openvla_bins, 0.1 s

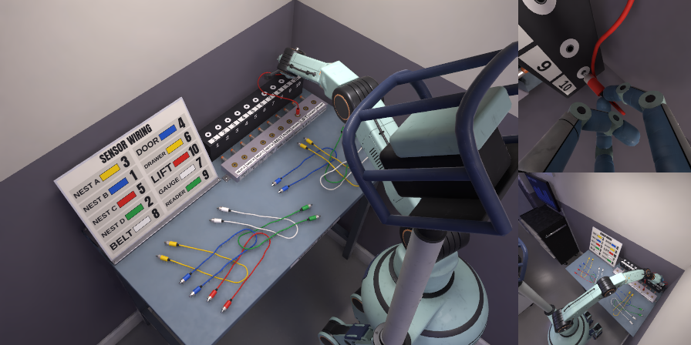R 116 -394 1669, 6 -19 98, 4 -98 -20, 14, tips 0 28 102, 9 2 143, -7 3 143. Base. Camera 1240, 0 -60 -80

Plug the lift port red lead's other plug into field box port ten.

128 129 129 128 128 128 0 128 128 128 128 128 128 128 128 128 128 128 128
